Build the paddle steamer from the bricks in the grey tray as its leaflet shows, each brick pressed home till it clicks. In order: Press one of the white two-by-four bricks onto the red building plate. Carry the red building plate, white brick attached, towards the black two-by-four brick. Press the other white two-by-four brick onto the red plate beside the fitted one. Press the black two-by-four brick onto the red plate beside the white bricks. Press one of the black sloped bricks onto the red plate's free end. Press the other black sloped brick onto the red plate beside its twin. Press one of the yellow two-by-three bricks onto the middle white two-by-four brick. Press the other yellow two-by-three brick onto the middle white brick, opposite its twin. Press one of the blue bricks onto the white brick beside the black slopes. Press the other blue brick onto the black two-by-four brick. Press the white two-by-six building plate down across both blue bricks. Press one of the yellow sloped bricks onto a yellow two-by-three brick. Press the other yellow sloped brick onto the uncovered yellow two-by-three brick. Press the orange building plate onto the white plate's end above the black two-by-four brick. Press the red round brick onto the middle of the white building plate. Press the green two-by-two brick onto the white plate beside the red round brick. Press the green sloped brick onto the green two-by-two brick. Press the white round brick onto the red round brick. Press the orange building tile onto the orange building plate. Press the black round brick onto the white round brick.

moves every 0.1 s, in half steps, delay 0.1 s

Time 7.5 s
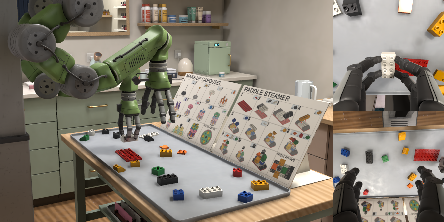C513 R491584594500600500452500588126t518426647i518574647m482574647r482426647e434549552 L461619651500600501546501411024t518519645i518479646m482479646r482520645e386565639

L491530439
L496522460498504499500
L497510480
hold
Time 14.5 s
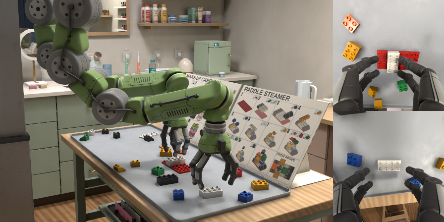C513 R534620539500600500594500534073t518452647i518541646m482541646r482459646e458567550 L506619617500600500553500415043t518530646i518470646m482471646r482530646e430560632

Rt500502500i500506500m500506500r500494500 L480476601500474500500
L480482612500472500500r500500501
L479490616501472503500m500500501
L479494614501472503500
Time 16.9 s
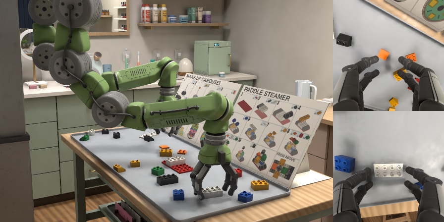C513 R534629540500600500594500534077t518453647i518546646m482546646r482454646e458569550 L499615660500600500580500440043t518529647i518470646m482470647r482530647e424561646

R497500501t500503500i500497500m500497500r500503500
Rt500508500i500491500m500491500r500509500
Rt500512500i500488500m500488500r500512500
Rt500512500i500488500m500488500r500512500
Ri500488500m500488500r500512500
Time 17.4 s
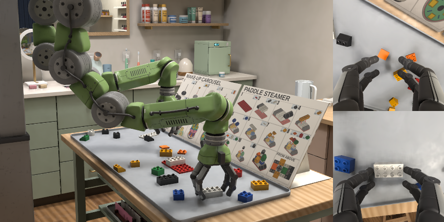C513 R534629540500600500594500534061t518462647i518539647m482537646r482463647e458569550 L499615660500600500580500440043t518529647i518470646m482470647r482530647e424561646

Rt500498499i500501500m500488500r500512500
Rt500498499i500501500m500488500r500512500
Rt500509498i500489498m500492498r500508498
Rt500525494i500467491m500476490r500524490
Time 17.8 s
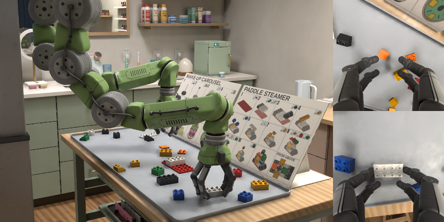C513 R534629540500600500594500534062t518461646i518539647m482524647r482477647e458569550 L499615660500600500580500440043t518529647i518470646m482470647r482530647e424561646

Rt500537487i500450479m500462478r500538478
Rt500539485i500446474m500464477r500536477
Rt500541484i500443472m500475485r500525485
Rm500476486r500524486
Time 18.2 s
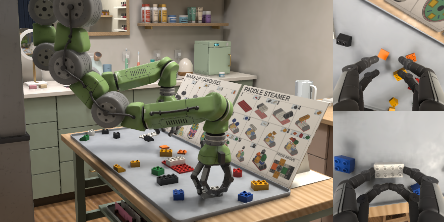C513 R534629540500600500594500534056t518465646i518538646m482505639r482495639e458569550 L499615660500600500580500440043t518529647i518470646m482470647r482530647e424561646

hold
Ri500444473
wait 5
R497494501
R497486503
R492476516
R488466534500498500500
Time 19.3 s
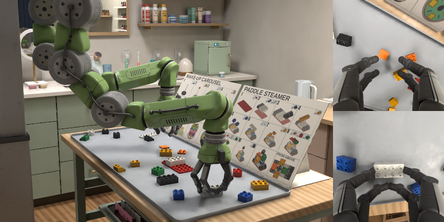C513 R534626541500600500594500534056t518465646i518538646m482505639r482495639e457569550 L499615660500600500580500440043t518529647i518470646m482470647r482530647e424561646

R479454558500494500500e482488515
R471446579500492500500e477484517 Le500504500
R465460596500492500500e474490518
R461482605500492500500e474500518
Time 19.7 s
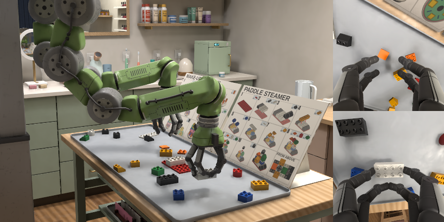C513 R528617556500600500592500539056t518465646i518538646m482505639r482495639e452567553 L499615660500600500580500440043t518529647i518470646m482470647r482530647e424561646

R460494609500492500500
R459500611502492501500
R461506611502490501500
R462510608502490501500
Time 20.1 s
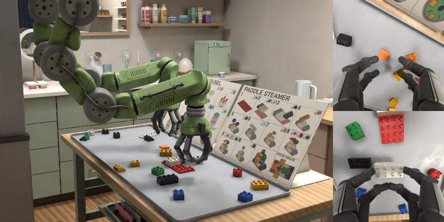C513 R520617580500600499589500545056t518465646i518538646m482505639r482495639e448568557 L499615660500600500580500440043t518529647i518470646m482470647r482530647e424561646

R465514594502492501500
R472514577502494501500
R480514554502496501500
R487508536
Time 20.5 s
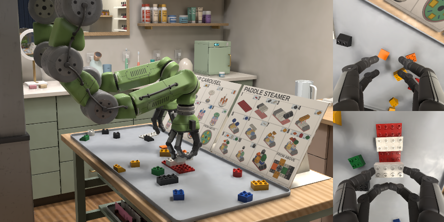C513 R515620597500600499587500549056t518466646i518538646m482505639r482495639e448569560 L499615660500600500580500440043t518529647i518470646m482470647r482530647e424561646

R492504516
hold
hold
hold
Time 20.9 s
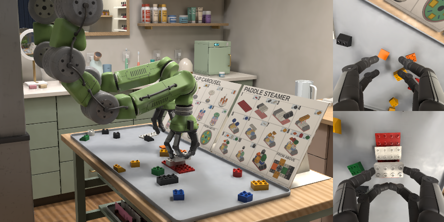C513 R514621599500600500587500549056t518466646i518538646m482505639r482495639e448569560 L499615660500600500580500440043t518529647i518470646m482470647r482530647e424561646

hold
R497502501500498500500
R497508501
R497514501
R498518499
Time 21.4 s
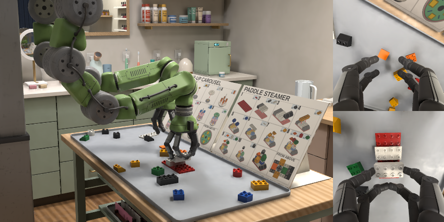C513 R514622599500600500587500550056t518466646i518538646m482505639r482495639e448570560 L499615660500600500580500440043t518529647i518470646m482470647r482530647e424561646

R497516501
R496512500
R495508502
R497506503
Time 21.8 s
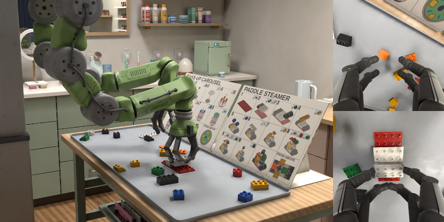C513 R513625599500600500587500550056t518466646i518538646m482505639r482495639e447571560 L499615660500600500580500440043t518529647i518470646m482470647r482530647e424561646

R497506501
R498506499
hold
hold
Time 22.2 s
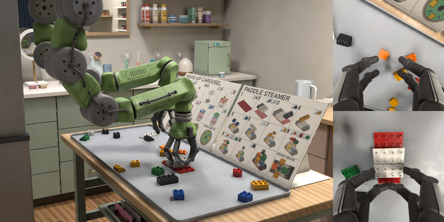C513 R513627600500600500587500550056t518466646i518538646m482505639r482495639e447571560 L499615660500600500580500440043t518529647i518470646m482470647r482530647e424561646

R498506499
R498510499
R498516499
R498524499
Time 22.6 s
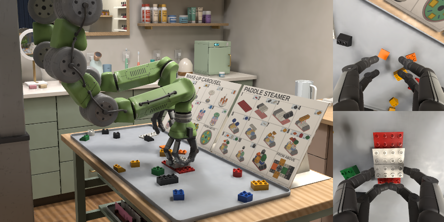C513 R513627600500600501587500550056t518465646i518537646m482505639r482495639e447571560 L499615660500600500580500440043t518529647i518470646m482470647r482530647e424561646

R498528499
R498528499
hold
hold
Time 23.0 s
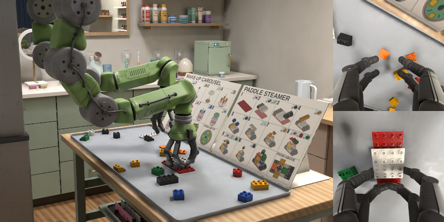C513 R513628600500600502587499550056t518464646i518536645m482505639r482495639e448571560 L499615660500600500580500440043t518529647i518470646m482470647r482530647e424561646

R496512499
R496502499
R496502499
L498498499
hold
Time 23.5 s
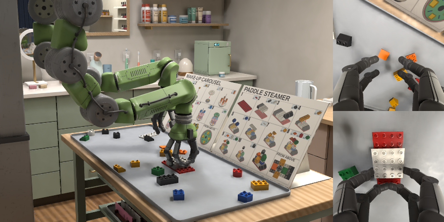C513 R513628600500600501587500550056t518464646i518536645m482505639r482495639e447571560 L499616660500600500580500440043t518529647i518470646m482470647r482530647e424561646

hold
R496502499t500533490i500456485m500481489r500519489
Rt500511498i500484498m500493497r500507497
R498500499t500499500i500499500m500500501r500500501
Rt500499500i500501500m500501500r500499500
R496494499t500498500m500501499r500499499
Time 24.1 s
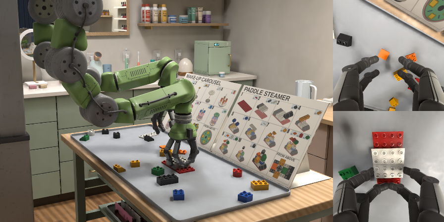C513 R513628600500600500587500550060t518462646i518539646m482506641r482494641e447571560 L499615660500600500580500440043t518529647i518470646m482470647r482530647e424561646

R496484499t500498500i500501500m500501499r500499499
R498470499t500495500i500504500m500508501r500492501
R500462500t500489500i500511500m500524505r500476505
R497466501t500488500i500512500m500534506r500466506
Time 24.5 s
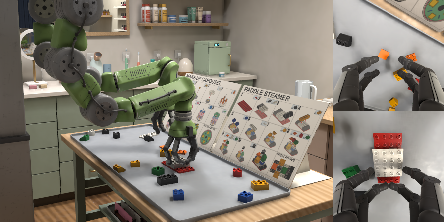C513 R513624600500600500587500550067t518458646i518541646m482511641r482489641e447570560 L499615660500600500580500440043t518529647i518470646m482470647r482530647e424561646

R497476501t500493500i500508500m500529504r500471504
R498486499t500500501i500502501m500518502r500482502
Rt500503500i500498500
Rt500504500i500496500m500504500r500496500
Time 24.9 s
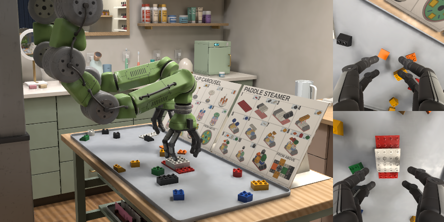C513 R513619600500600500587500550085t518449646i518551646m482542646r482458646e448569560 L499615660500600500580500440043t518529647i518470646m482470647r482530647e424561646

Ri500496500
B500501500
B500509501
B500523502
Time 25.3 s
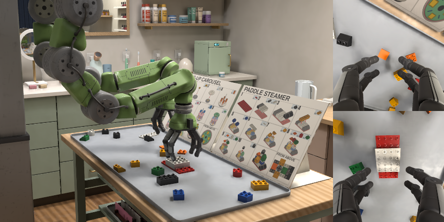C513 R513619600500600500587500550077t518453646i518547646m482546646r482454646e447569561 L499615661500600500580500440043t518530647i518470646m482470647r482530647e423561647

B499537503
B499546503
B499548504
B499544503
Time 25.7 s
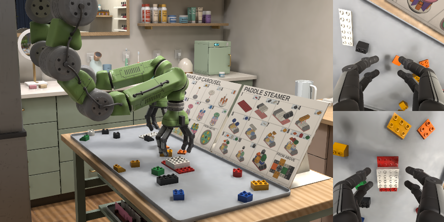C513 R503619618500600500586500551077t518453646i518547647m482546646r482454646e439569577 L489615678500600499580500441043t518530647i518470646m482470647r482530647e413561663

B500531503
B500515501
hold
hold
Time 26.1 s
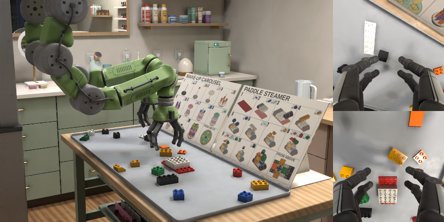C513 R499619626500600499586500551077t518453646i518547647m482546646r482454646e435569585 L484615686500600499581499441043t518529647i518470646m482470647r482530647e409561671

hold
hold
L492500510
hold
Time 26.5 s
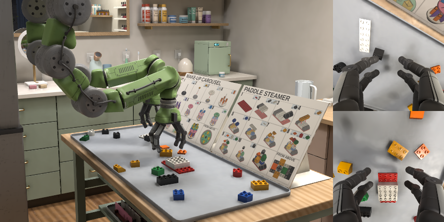C513 R500619624500600500586500551077t518453646i518547647m482546646r482454646e435569584 L485615685500600500581500441043t518529647i518470646m482470647r482530647e409561670

hold
hold
hold
hold
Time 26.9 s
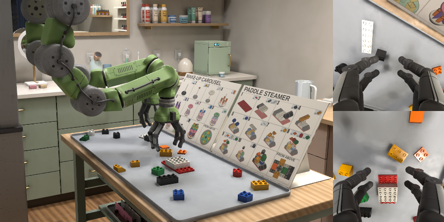C513 R499619625500600500586500551077t518453646i518547647m482546646r482454646e435569585 L484615685500600500581500441043t518529647i518470646m482470647r482530647e409561670

R498496484
R498492467500502500500
R501490442
R502488422500504500500
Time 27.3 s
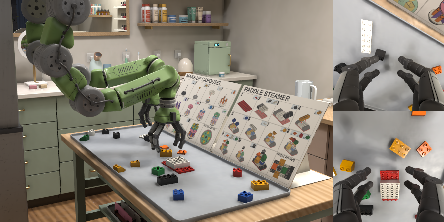C513 R500618618500600500586500550077t518453646i518547647m482546646r482454646e433569582 L484615685500600500581500441043t518529647i518470646m482470647r482530647e409561670

R501490402500506500500
R503492392498506499500
R503496387498504499500
R505500388498506499500
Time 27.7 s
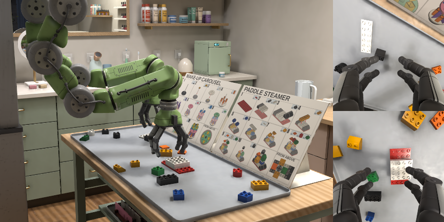C513 R501617596500600501588500547077t518453646i518547647m482546646r482454646e427569578 L484615685500600500581500441043t518529647i518470646m482470647r482530647e409561670

R504506390498506499500
R503512392497506501500
R503514405497504501500
R502512422498504499500
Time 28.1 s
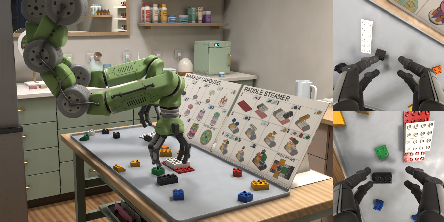C513 R502619574500600501590500543077t518453646i518547647m482546646r482454646e426569577 L484615685500600500581500441043t518529647i518470646m482470647r482530647e409561670

R501510442
R499508463
R500502483
hold
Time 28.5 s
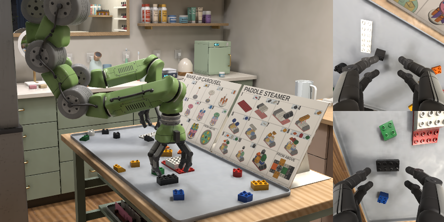C513 R502621565500600501591500542077t518453646i518547647m482546646r482454646e427569576 L485615685500600500581500441043t518529647i518470646m482470647r482530647e409561670

R497498501
hold
hold
hold
R497510503
